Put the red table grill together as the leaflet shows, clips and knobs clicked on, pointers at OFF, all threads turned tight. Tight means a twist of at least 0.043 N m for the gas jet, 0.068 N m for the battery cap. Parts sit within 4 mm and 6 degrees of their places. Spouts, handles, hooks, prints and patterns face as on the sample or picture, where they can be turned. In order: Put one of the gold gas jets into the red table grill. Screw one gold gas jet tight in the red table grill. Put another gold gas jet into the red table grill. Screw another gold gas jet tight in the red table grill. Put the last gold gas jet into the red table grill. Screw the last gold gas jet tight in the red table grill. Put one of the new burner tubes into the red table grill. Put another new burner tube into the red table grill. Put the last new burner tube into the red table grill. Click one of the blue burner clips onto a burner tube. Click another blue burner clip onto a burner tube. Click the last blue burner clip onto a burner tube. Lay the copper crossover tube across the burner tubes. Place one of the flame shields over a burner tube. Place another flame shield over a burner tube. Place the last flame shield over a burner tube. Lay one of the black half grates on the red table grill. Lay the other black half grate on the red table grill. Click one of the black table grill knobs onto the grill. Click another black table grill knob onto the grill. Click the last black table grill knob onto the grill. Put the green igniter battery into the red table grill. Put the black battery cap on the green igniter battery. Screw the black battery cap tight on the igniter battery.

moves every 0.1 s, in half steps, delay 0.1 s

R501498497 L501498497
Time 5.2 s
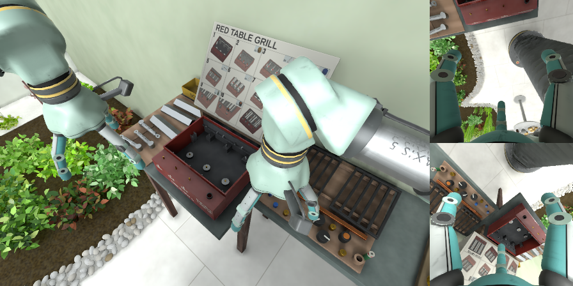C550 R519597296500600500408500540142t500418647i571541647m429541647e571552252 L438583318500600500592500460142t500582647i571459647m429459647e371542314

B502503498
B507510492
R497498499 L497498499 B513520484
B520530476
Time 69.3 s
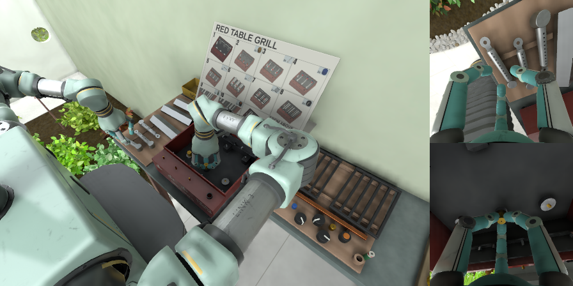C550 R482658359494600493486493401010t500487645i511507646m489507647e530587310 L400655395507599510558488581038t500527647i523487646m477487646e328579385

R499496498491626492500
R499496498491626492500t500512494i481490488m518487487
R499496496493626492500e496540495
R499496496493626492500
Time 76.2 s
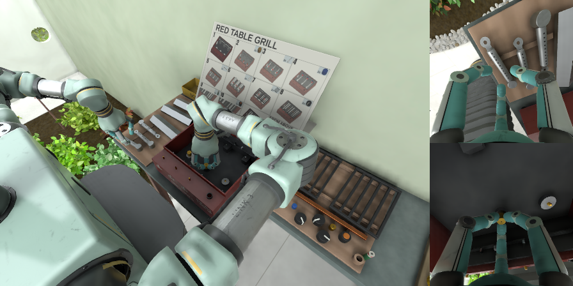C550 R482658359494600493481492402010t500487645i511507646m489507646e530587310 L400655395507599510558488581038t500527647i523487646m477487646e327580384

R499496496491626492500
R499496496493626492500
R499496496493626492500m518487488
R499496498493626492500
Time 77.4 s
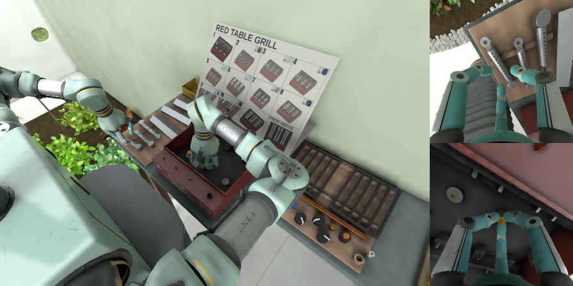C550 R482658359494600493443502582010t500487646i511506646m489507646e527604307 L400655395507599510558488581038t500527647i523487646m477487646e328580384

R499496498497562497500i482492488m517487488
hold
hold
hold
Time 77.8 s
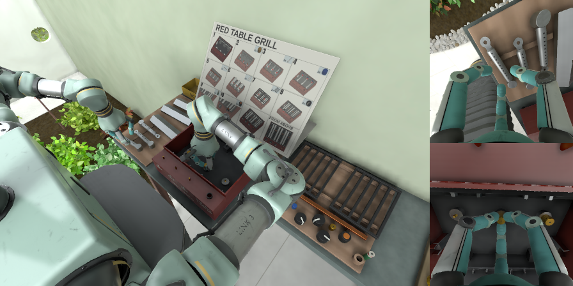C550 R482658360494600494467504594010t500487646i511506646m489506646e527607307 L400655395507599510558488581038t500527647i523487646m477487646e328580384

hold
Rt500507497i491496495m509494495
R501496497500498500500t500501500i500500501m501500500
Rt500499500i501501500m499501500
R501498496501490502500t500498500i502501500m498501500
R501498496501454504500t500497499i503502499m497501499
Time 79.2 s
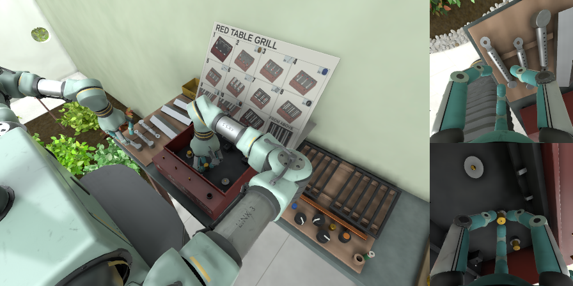C550 R482658359494600493402493484023t500481647i516510646m483510646e529595309 L400655395507599510558488581038t500527647i523487646m477487646e328580384

R499496498508374510500
R499498498509374508500
R501498496509374508500
R501498496509374508500
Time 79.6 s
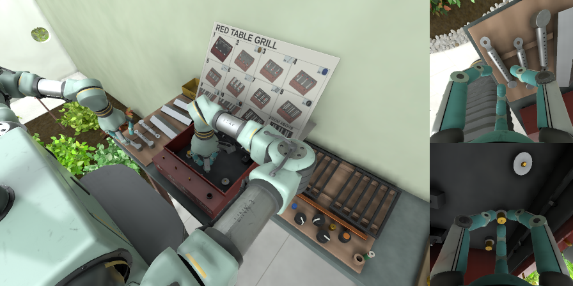C550 R482658360494600493434491425023t500481647i517510647m482510647e530589310 L400655395507599510558488581038t500527647i523487646m477487646e328580384

R501496496508374510500
R499496498508374510500
R499498498508374510500e496482506
R501498497509374508500
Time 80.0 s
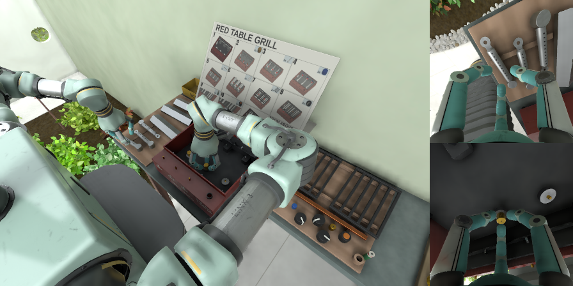C550 R482658360494600493515494401023t500481647i517510647m482510647e529583311 L400655395507599510558488581038t500527647i523487646m477487646e328580384

R501498497509374508500
R501496497510374509500
R499496496508374510500
R499498496507376508500
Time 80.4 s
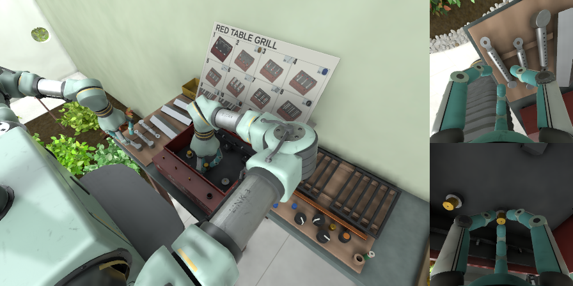C550 R482658360494600493574500433023t500481647i517510647m482510647e529579312 L400655395507599510558488581038t500527647i523487646m477487646e328580385

R499496498509374508500
R501498497510374509500
R501496496508374510500
R501498496507374508500
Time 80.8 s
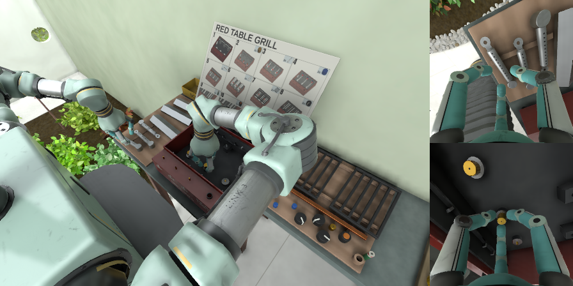C550 R482658360494600493600506504023t500481647i517510647m482510647e528575312 L400655395507599510558488581038t500527647i523487646m477487646e328580385

R499498498509374508500
R499498498509374508500
R499498498507382508500t500505500i496498500m505498500
R501496496504418507500i495497500m505497500
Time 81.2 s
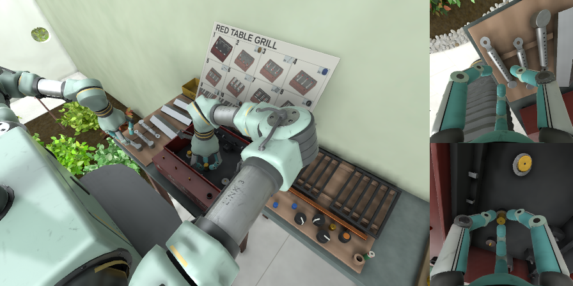C550 R482658359494600493561509578021t500482647i516509647m483509647e527572313 L400655395507599510558488581038t500527647i523487646m477487646e328580385

R501496497t500506500i495497500m505497500
Rt500506500i494497500m505497500
R501498497499508498500t500503498i496498497m505497497
R499498498497544497500t500508495i489494493m512493493e502516499
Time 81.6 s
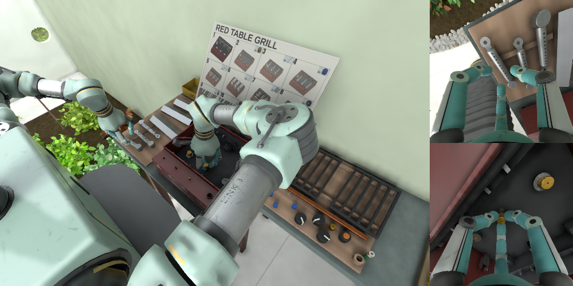C550 R482658359494600493548509588013t500486648i512507648m487507648e527571313 L400655395507599510558488581038t500527647i523487646m477487646e328580385

R499498498496584493500t500514492i482490488m518490488
R499496496493614492500t500515492i481490488m519489488
R501496496493624492500i482491489m518489488
R501496496493626492500
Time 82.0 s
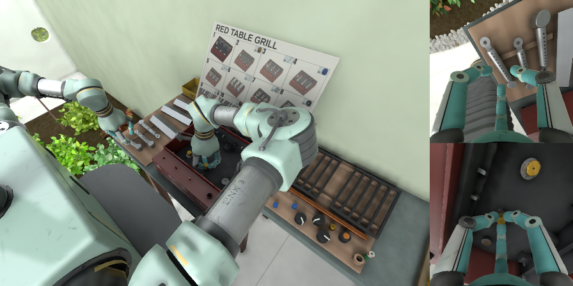C550 R482658360494600493584509554010t500487646i511506646m488507647e528575313 L400655395507599510558488581038t500527647i523487646m477487646e328579385

R501496496493626492500
R499496496493626492500
R499496496493626492500
R499496496493626492500
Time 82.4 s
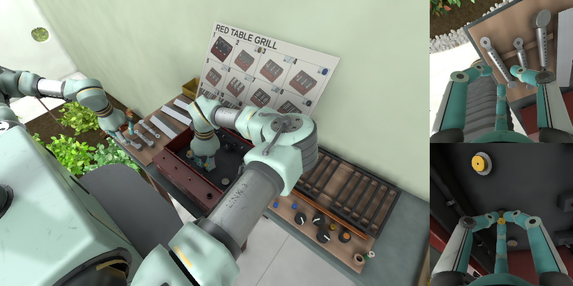C550 R482658360494600494598505479010t500487646i511506646m488507647e529578312 L400655395507599510558488581038t500527647i523487646m477487646e328579385

R499496496491626492500
R499496496491626492500
R499496496490626491500
R499496496490626491500
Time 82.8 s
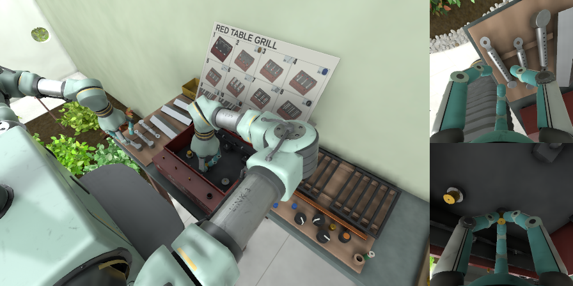C550 R482658360494600494555498417010t500487646i512506646m488507647e529581311 L400655395507599510558488581038t500527647i523487646m477487646e328579385

R499496496491626492500e499532498
R499496496493626492500
R499496496493626492500
R499496496493626492500i481492489m517487488
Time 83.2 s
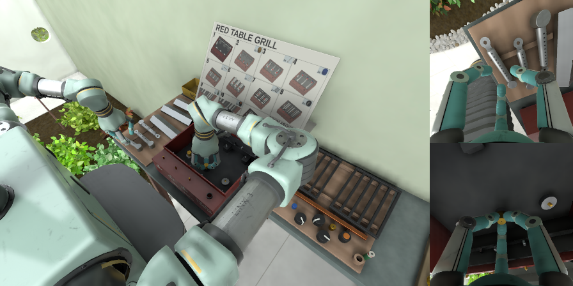C550 R482658360494600494481492402010t500488646i512505646m489508647e530587310 L400655395507599510558488581038t500527647i523487646m477487646e328580384

R499496496491626492500
R501496496491626492500i479495488m514484488
R501496496491626492500i477498488m512483488
R501498496500492500500i476501488m509481489
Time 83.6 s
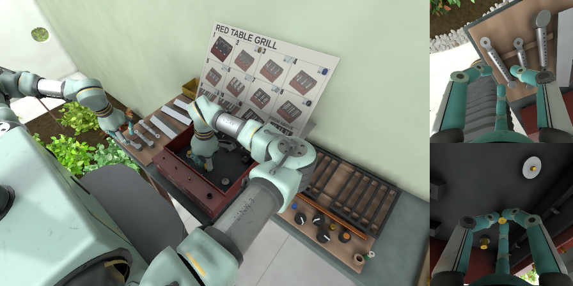C550 R482658360494600494418491443010t500488646i515500646m494511646e530592309 L400655395507599510558488581038t500527647i523487646m477487646e328580384

Ri475503489m508478489
hold
R499496496503478501500i475503489m508477489
hold
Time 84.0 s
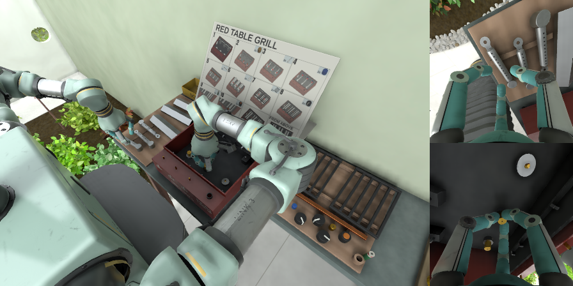C550 R482658360494600494426491433010t500488646i513502646m492510646e530590310 L400655395507599510558488580038t500527647i523487646m477487646e328580384

Rt501511494i479502490m512484489
Rt500505498i492499497m505493497
Rt500499500i501500500m499500500
Rt500498500i501501500m498500500
Rt500497500i502502500m497501500
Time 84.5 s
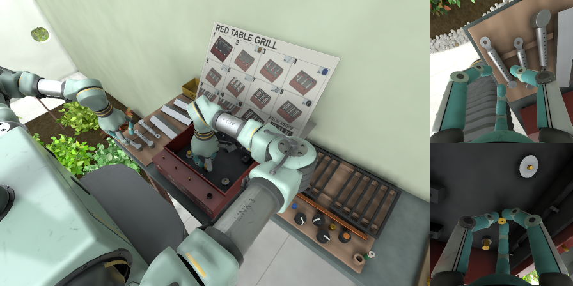C550 R482658360494600494427492432014t500486646i516502646m491512646e530590310 L400655395507599510558488581038t500527647i523487646m477487646e328580384

Rt500497500i501503500m497501500
hold
Rt500499500
Ri501502500m498500500
Rt500499500i500503500m497498500
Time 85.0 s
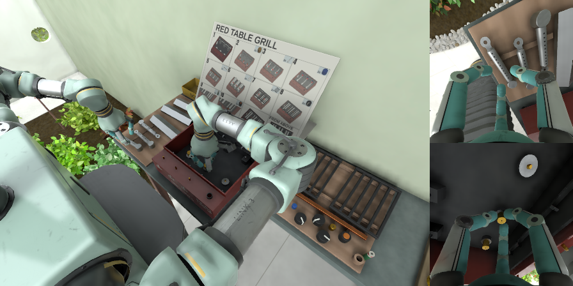C550 R481658360494600494427491433019t500483646i517505646m488513646e530590310 L400655395507599510558488581038t500527647i523487646m477487646e328580384

Ri500504500m497498500
Rm497498500
Ri500502500
Rt500499500
R499496498
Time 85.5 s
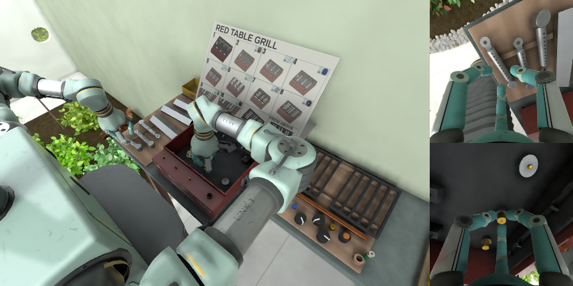C550 R482658360494600494427491433021t500482646i517509646m484510646e530590310 L400655395507599510558488581038t500527647i523487646m477487646e328580385

R499480498
R499460498i499500500m500499500
R504442494500498500500t500503499i496498498m504497498
R511434490500496500500t500501500i499500500m500499500
R530434477501488502500t500504499i495497498m505497498
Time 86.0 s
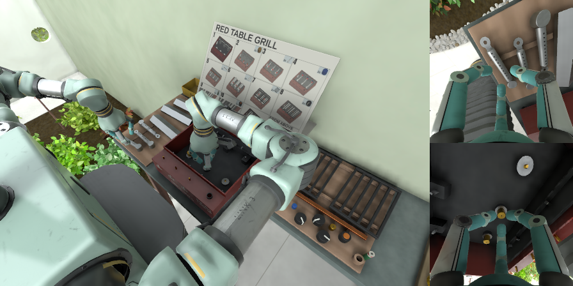C550 R482651360494600494427492432018t500482646i515508645m486508645e531584309 L400655395507599510558488581038t500527647i523487646m477487646e328580385

R554438465503478501500t500508497i489494495m511494495
R581446447504468501500t500499501i502501501m498501501
R605454435504460501500t500496502
R618466426504454501500
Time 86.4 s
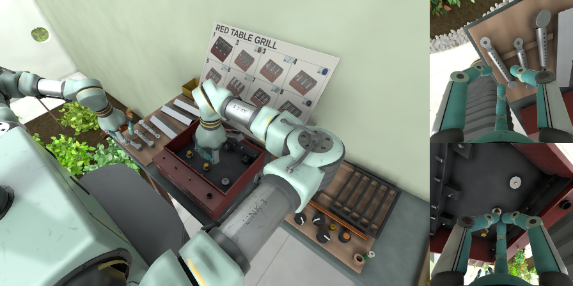C550 R492641353494600495437493422010t500486645i511506644m489506644e541575299 L400655395507599510558488581038t500527647i523487646m477487646e328580385

R622478423504450499500
R622490423504450499500
R622500423504450499500
R623510422504450499500
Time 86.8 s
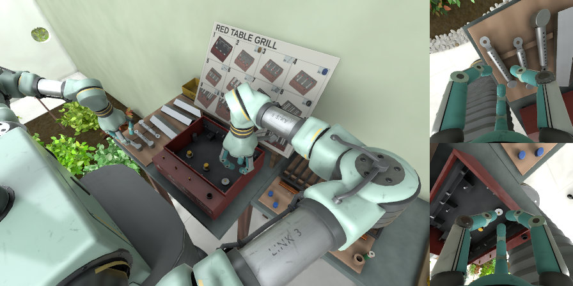C550 R514638340496600496463495407020t500482647i516509646m484509646e552570279 L400655395507599510558488580038t500527647i523487646m477487646e328580384

R623518422504450499500
R625524421504450499500
R625528421504450499500
R623532422504450499500
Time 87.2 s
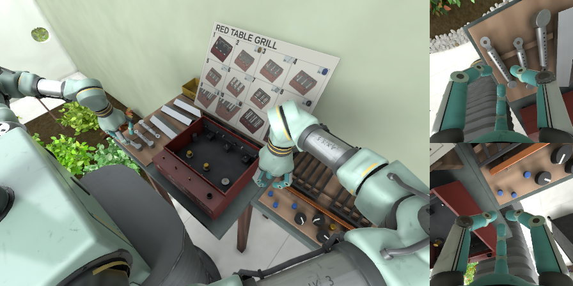C550 R537641327497600498493498400020t500482647i516509646m484509646e558570259 L400655395507599510558488581038t500527647i523487646m477487646e327580384

R623534422503450497500
R622536425503450497500
R620536425503450497500
R608534432501454497500
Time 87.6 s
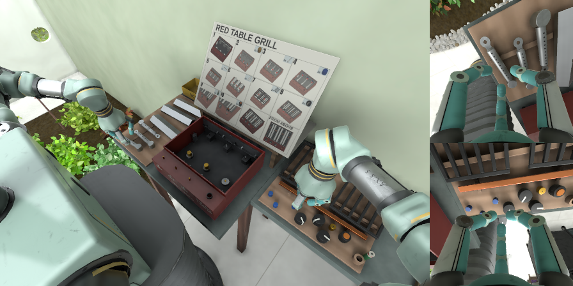C550 R561649312499600499527500404020t500482647i516509646m484509646e560572244 L400655395507599510558488581038t500527647i523487646m477487646e327580384

R590528442501462497500
R562522460501474497500
R538516474501484497500
R517510488
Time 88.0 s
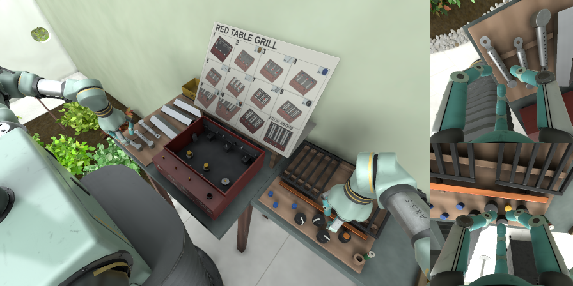C550 R575654304500600500544500410020t500482647i516509646m484509646e560574238 L400655395507599510558488581038t500527647i523487646m477487646e327580384

hold
hold
hold
hold
hold
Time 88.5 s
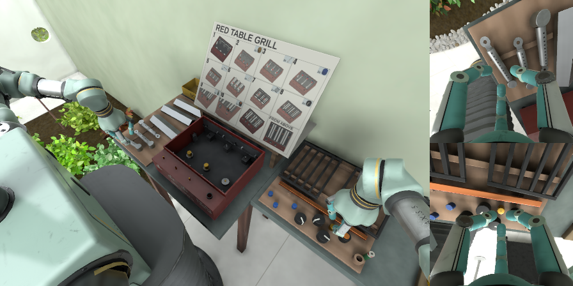C550 R576654304500600500545500411020t500482647i516509646m484509646e560574238 L400655395507599510558488581038t500527647i523487646m477487646e327580384

R496498499
hold
hold
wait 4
R499504498
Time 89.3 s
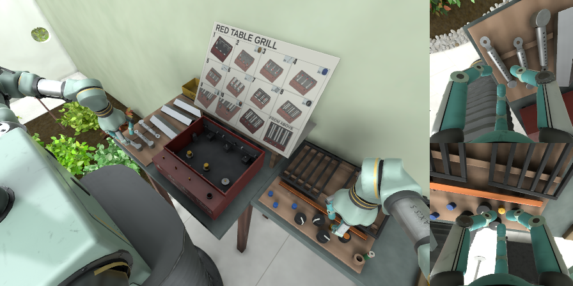C550 R575655304500600500545500411020t500482647i516509646m484509646e560574238 L400655395507599510558488581038t500527647i523487646m477487646e327580384

R499510498
R499518498
R499524498
R499528498
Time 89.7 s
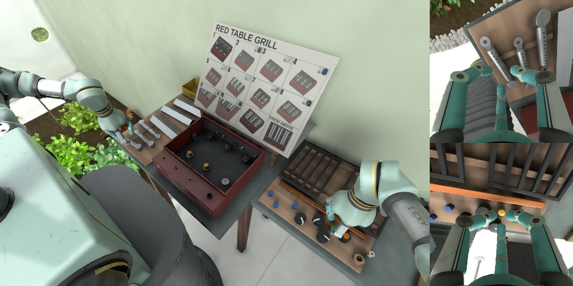C550 R575658304500600500545500411020t500482647i516509646m484509646e560576239 L400655395507599510558488581038t500527647i523487646m477487646e327580384

R499530498
R499524498
R499518498
R499512498
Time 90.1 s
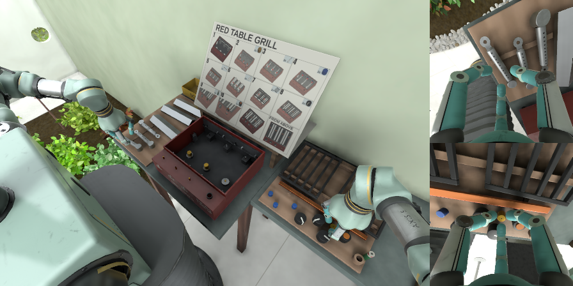C550 R575663304500600500545500411020t500482647i516509646m484509646e560578240 L400655395507599510558488581038t500527647i523487646m477487646e327580384

R499508498
hold
hold
hold
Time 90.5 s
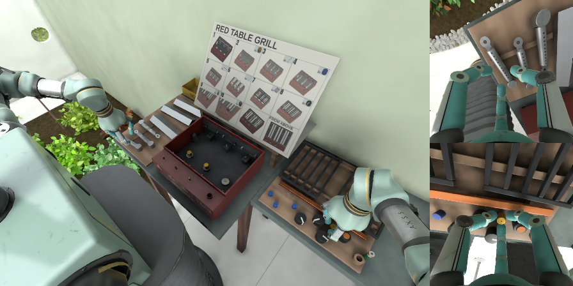C550 R575664304500600500545500411020t500482647i516509646m484509646e560579240 L400655395507599510558488581038t500527647i523487646m477487646e327580384

Rt500505500i496498500m504498500
hold
Rt500505500i496498500m504498500
Rt500501500i499500500m502499500
Rt500505498i494497497m506496497
Rt500510495i488493493m512493493
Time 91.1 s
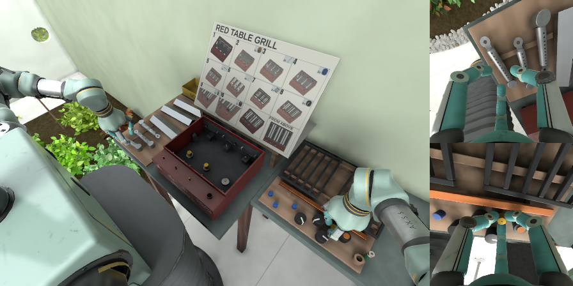C550 R575664304500600500545500411013t500486647i513508647m487507647e560579240 L400655395507599510558488581038t500527647i523487646m477487646e327580384

Rt500513493i483490490m516491490
hold
hold
hold
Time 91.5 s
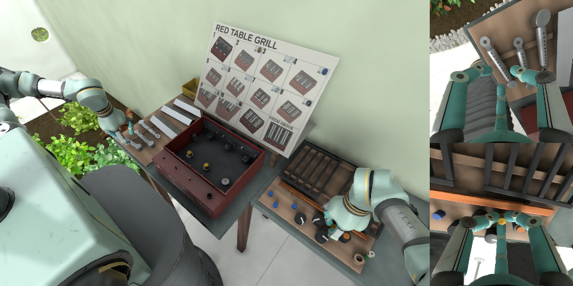C550 R575664304500600500545500411011t500488646i512507646m488507646e560579240 L400655395507599510558488581038t500527647i523487646m477487646e327580384

R499496498
R499492498
R499486498
R497480499
R497468499
R497460499500498500500
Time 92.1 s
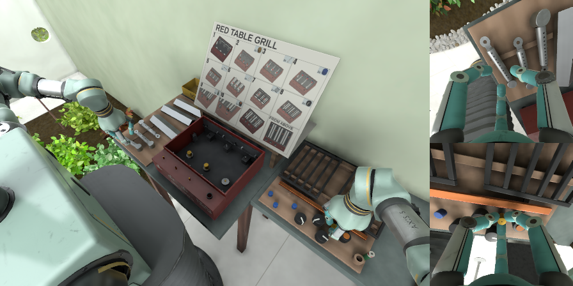C550 R575662304500600500545500411011t500488646i512507646m488507646e560578239 L400655395507599510558488581038t500527647i523487646m477487646e327580384

R494452500500494500500
R487450505500486500500
R467450515500468500500
R444452528500446500500
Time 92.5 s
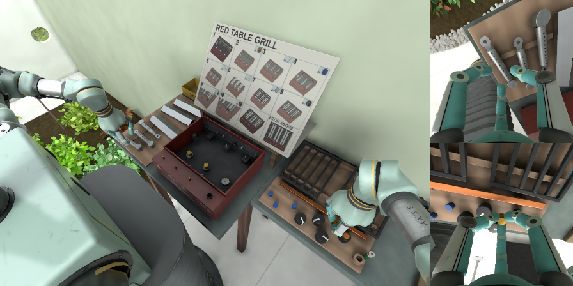C550 R573653305500600500553500415011t500488646i512507646m488507646e560573239 L400655395507599510558488581038t500527647i523487646m477487646e327580384

R417454541500420500500
R399456551500400500500
R388458557500388500500
R385460558498384501500
